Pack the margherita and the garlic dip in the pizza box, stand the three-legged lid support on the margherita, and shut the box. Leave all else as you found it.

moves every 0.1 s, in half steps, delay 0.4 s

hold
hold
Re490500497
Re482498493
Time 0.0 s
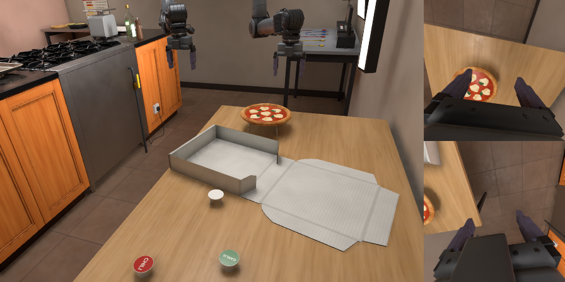C529 R467581572500600500406500533094e447545658 L578590558500600500594500467094e559553645

hold
Re485496490
hold
Re485496487
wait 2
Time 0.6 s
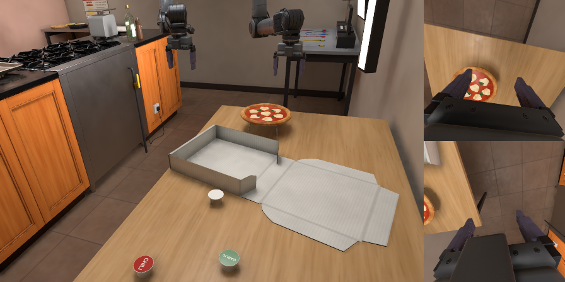C529 R467581571500600500406500533094e445545657 L578590558500600500594500467094e559553645

hold
hold
B504503498
B510507494
B516511489
B522515485
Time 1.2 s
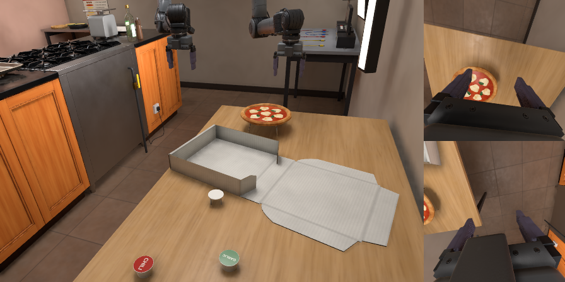C529 R467581572500600500406500533094e442544655 L578590558500600500594500467094e559553645

B528519482
B534523478
B539526475
B544529472
B548531469
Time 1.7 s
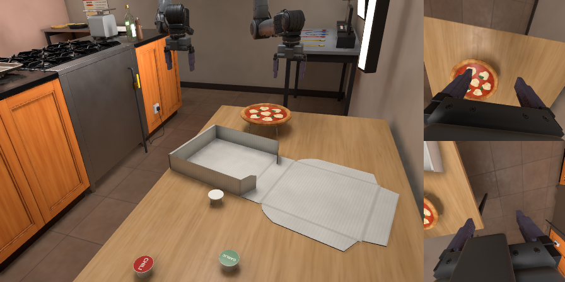C529 R465581565500600500407500536094e443544649 L576590548500600500593500464094e560553635

B551534467
B553535466
B556537464
B557537463
B558538463
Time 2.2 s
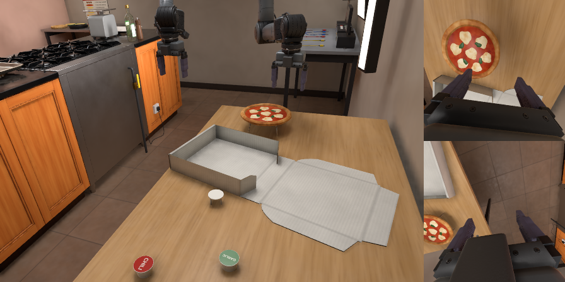C529 R460581543500600500411500546094e446544628 L568590515500600500589500454094e561553603

B558538463
B557537463
B555536464
B553534466
B550533468
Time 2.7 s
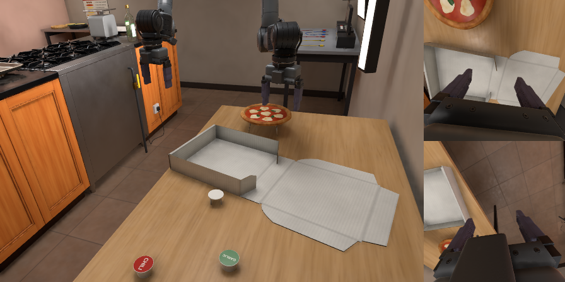C529 R448581513500600500418500558094e447544600 L551590470500600500582500442094e557553559

B546531470
B542528473
B537524476
B532521479
B526518483
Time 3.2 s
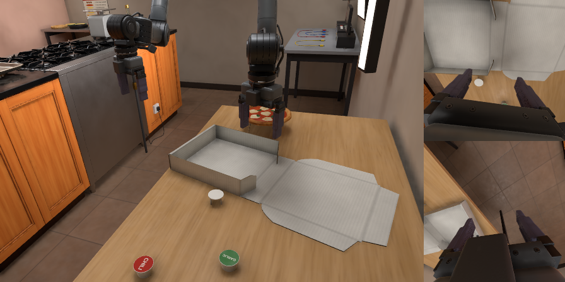C529 R433581486500600500427500568094e443544572 L529590429500600500573500432094e547553516

B520514487
B514510490
B508506494
hold
hold
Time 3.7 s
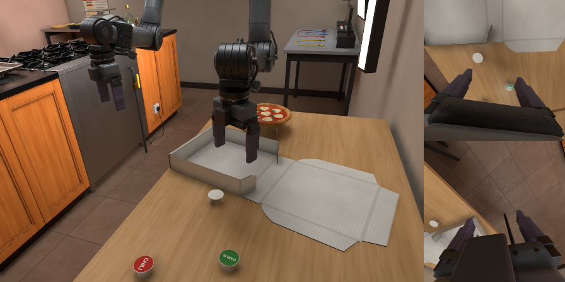C529 R421581469500600500433500574094e439544555 L511590404500600500567500426094e537553490

hold
hold
hold
hold
hold
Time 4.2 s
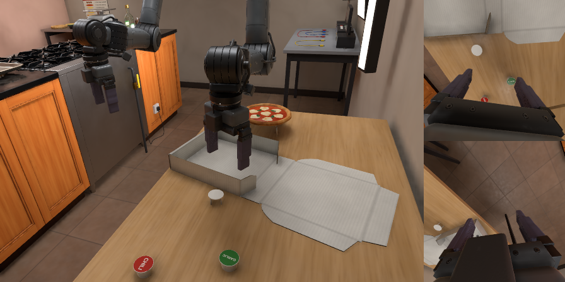C529 R418581467500600500435500576094e438544551 L508590400500600500565500424094e535553484

R500508500e500508500 L500508500e500508500
R500522500e500522500 L500522500e500522500
R500538500e500536500 L500538500e500536500
R500548500e502542501 L500548500e499542502
R500550500e504544501 L500550500e500542503
R500544500e502542501 L500546500e502540501
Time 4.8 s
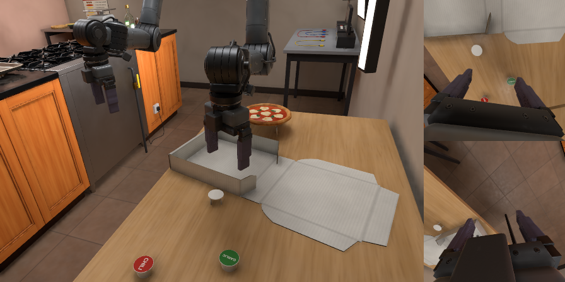C529 R418582466500600500435500576094e438545551 L508591400500600500565500424094e535554484

R500540500e500540500 L500540500e500540500
R500536500e497540500 L500534500e500540500
R500526500e496538499 L500524500e500540497
L500510500
hold
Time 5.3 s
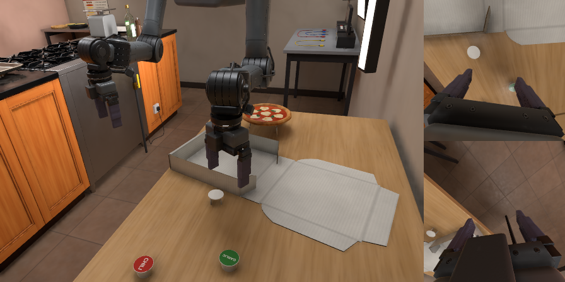C529 R418594466500600500435500576094e439556551 L508603400500600500565500424094e535565485

hold
hold
hold
L501498498487504500495
L501492498473510498488
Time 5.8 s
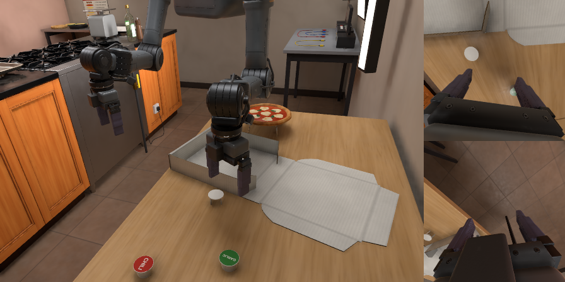C529 R418599466500600500435500576094e438563551 L507608400500600500565500424094e535572484

L505488504463518498500
R502500501 L507482504456522500482
L508482509459522500500
L510482513460522498491
L516480524456528497500
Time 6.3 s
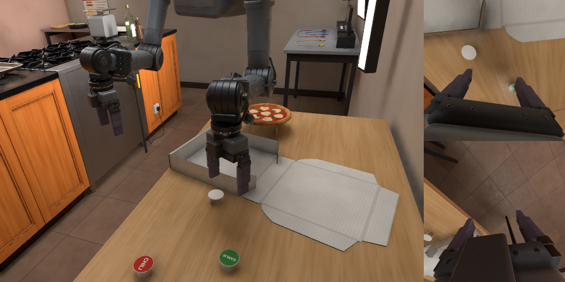C529 R418599466500600500435500576094e438563551 L508608399500599490562492422094e538572488

L523478538451536496491e682416521
L533482554451544496500e675388515
L539486566451546493491e639382532
L545490571449544489500
L554494573445540488494
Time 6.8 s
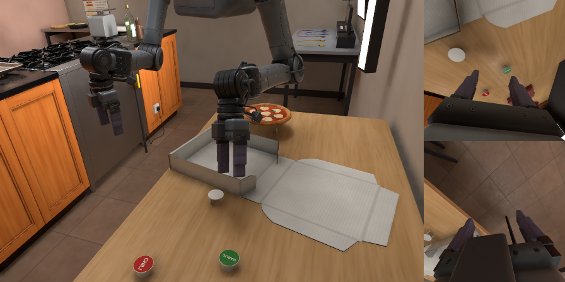C529 R418599466500600500435500576094e438563551 L510602403495587451543458420067e569565501

L556496570441536490500
L552498566441532493497e531436531
L535502552457524496500e538460441
L524502533474520497500e537476386
L522502518483518499500e521484421
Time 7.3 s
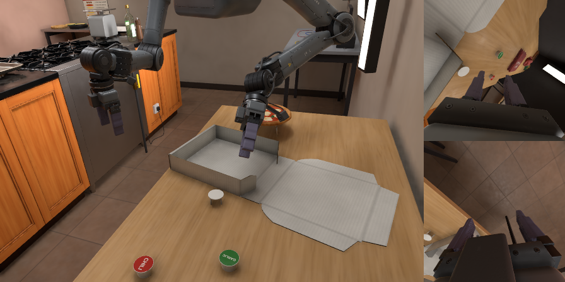C529 R418599467500600500435500576094e438563551 L522598421474557422508421440043e603535512

L519506518484516500500e509492464
L515506526486514499500e505496475
L515502523486516499500e504496477
L525506539483530499500e506486448
L539512563481550498500e508480424
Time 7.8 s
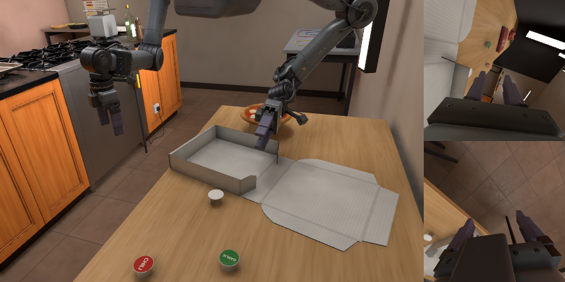C529 R418599466500600500435500576094e438563551 L532598433455528415494404471040e612523501

L540516567491562492500e504470397
L533520561504566485500e496460372
L526520553512564482500e483454364
L526520550518562478500e467456361
L526520553519562477500e452460367
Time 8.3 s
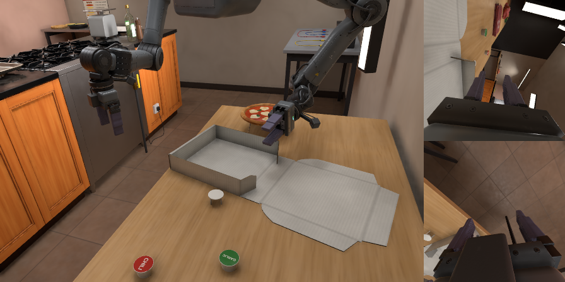C529 R418599467500600500435500576094e438563551 L538600445433516427487401489040e614520488

L529520553519564477500e447464386
L543524561518560478500e455468419
L558530577519552480500e467484449
L568534593519544490500e486510486
L572536598514538501500
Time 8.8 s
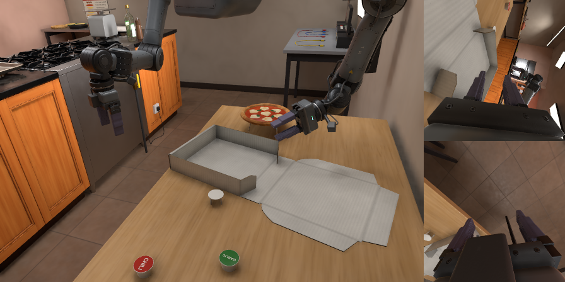C529 R418600467500600500435500576094e438563551 L547605461409536481465407493040e607508452

L570536604512536517500
L565532603507534532500
L551528599507536542500
L533522592506538546500
L515514567502532541500
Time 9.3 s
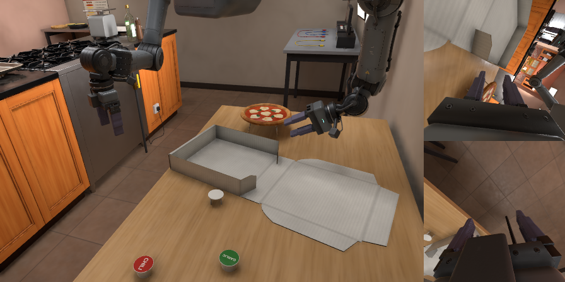C529 R418599466500600500435500576094e438563551 L564613483416545530452412499040e601508443

L501508543503524531500
L498504522502514517500
L496502507499506507500
hold
hold
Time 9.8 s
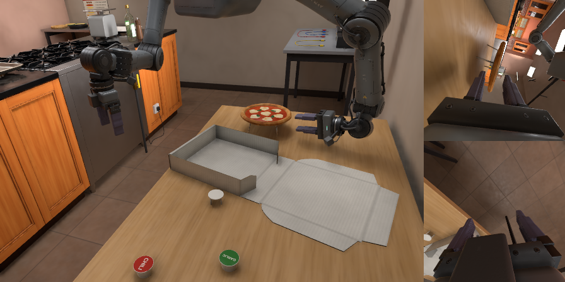C529 R418599467500600500435500576094e438563551 L577620508421512560488401504040e602530461

L488500511
L477500522
L466502529
L463504529
L467502527
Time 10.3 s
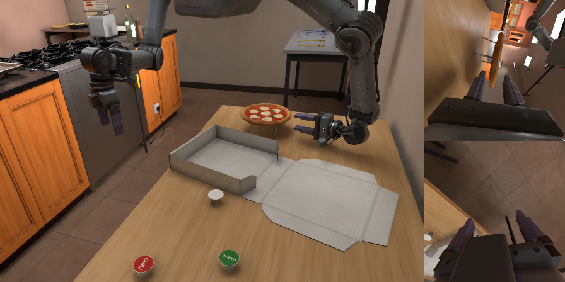C529 R418599466500600500435500576094e438563551 L576620511424505565496400504040e599534462

L475502524
L487502513
hold
hold
L500500500500500500496
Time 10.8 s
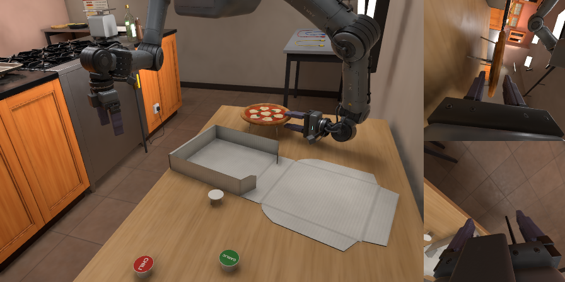C529 R418599467500600500435500576094e438563551 L568620518424505565496400504040e596537459

L500500500
hold
hold
L501498498500500500496
hold
L500500500500500500496
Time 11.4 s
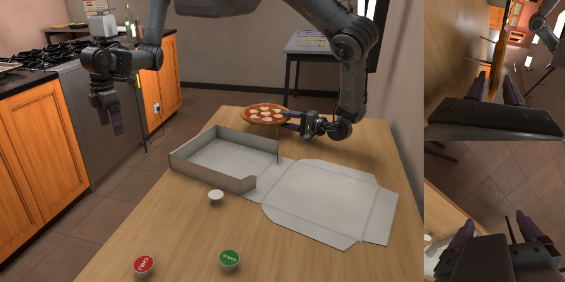C529 R418599467500600500435500576094e438563551 L566621520424505565496400504038e595537458

hold
L500500500500500500496
hold
L500500500500500500496
hold
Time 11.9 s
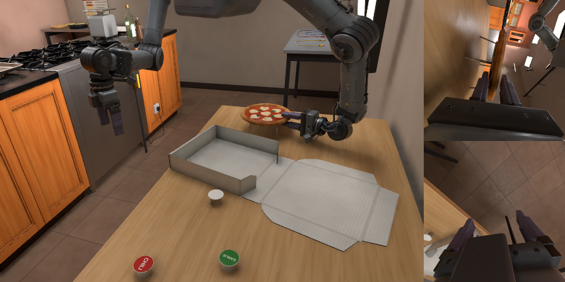C529 R418599466500600500435500576094e438563551 L566621520424505565496400504028e595537458

L500500500500500500496
hold
L500500500500500500496
hold
L500496500500500500496
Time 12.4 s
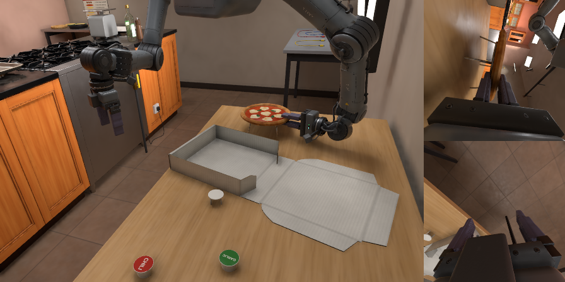C529 R418599467500600500435500576094e438563551 L566621520424505565496400504016e595537458

L500482500
L498464499500500500496
L500442497
L501426498
L502432501
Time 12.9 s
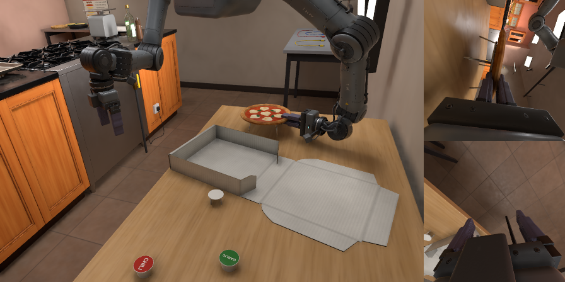C529 R418599467500600500435500576094e438563551 L566620520424505565496400503013e595537458

L499450502
L499474502503500503506
hold
hold
hold
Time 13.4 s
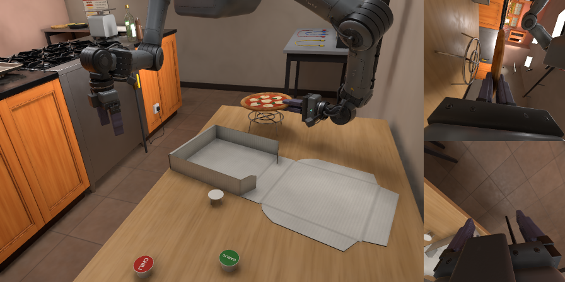C529 R418599466500600500435500576094e438563551 L566604520424507565495400504013e595526446

L497480495
L493462486
L488458474502498501500
L480462465
L467468446502496504500
L456472425
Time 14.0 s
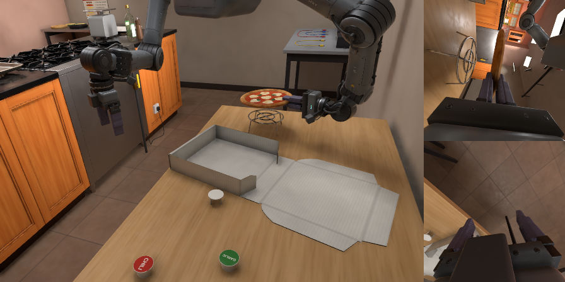C529 R418600467500600500435500576094e438563551 L566601519424506565495400504013e594523443

L451480412502496501500
L446488406
L444496404502496501500
L444502404
L446508406500496503500
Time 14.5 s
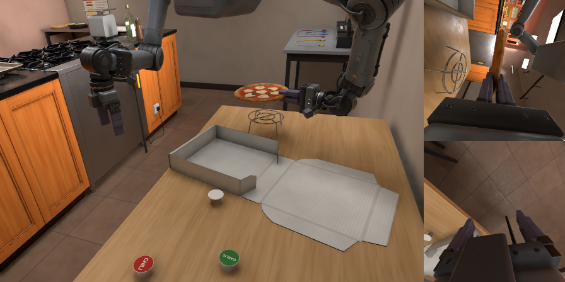C529 R418599467500600500435500576094e438563551 L557591504422506563496400504013e593507433

L444512404500496503500
L446518406502496501500
L447526410502496501500
L454534423502496501500
L463540441
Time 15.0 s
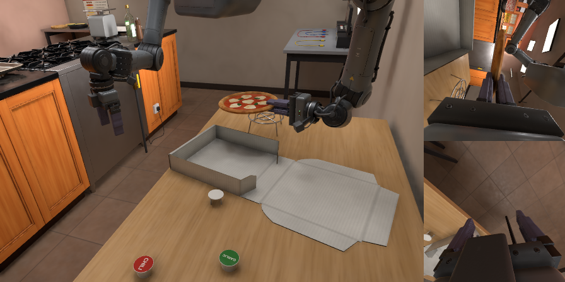C529 R418599466500600500435500576094e438563551 L543591480421506561495400504013e591503430

L476544467498496499500
L486548489495496496500
L492552501495500493500
L491554505494500492500
L491554505492500488500
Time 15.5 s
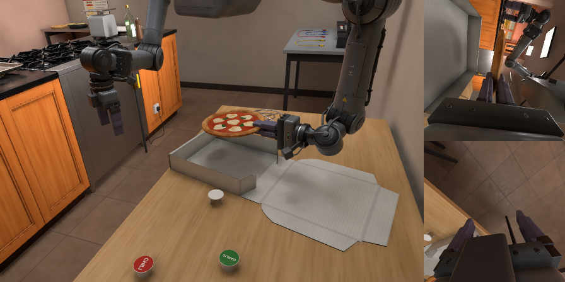C529 R418599466500600500435500576094e438563551 L530599457419506558495400503013e588512431

L492554506492500488500
L493546505494500492500
L495538506495500493500
L496520502
hold
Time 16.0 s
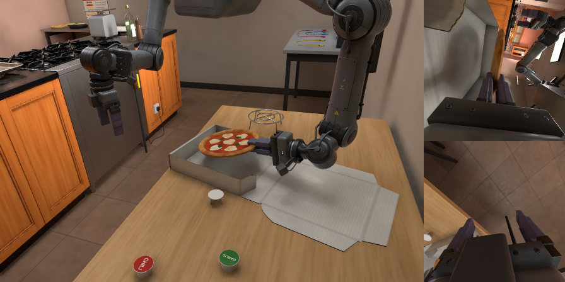C529 R418599467500600500435500576094e438563551 L527614456419517557486401509013e585520431

hold
hold
hold
hold
hold
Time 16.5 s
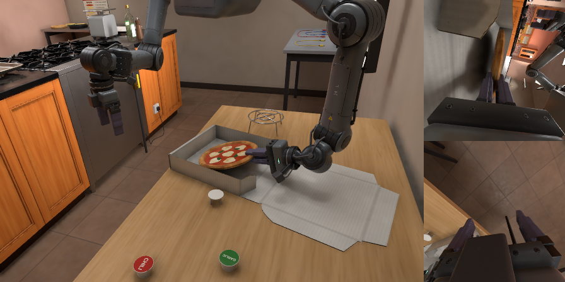C529 R418599466500600500435500576094e438563551 L526623457421524556480403514013e582523431

hold
hold
L499498502500500500533
hold
L499498502
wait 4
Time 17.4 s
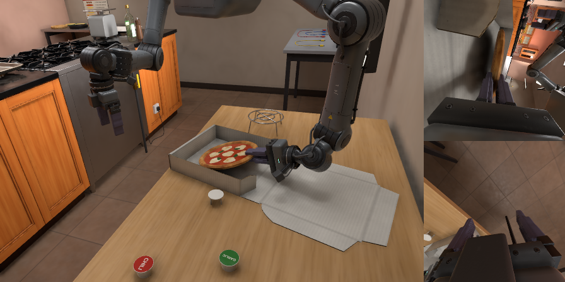C529 R418599467500600500435500576094e438563551 L526623457421525555479403515015e582522431

hold
L497502500498500496500
L496508502492500488500
L493514502487500481500
L495516503485500477500
L496516505484500476500
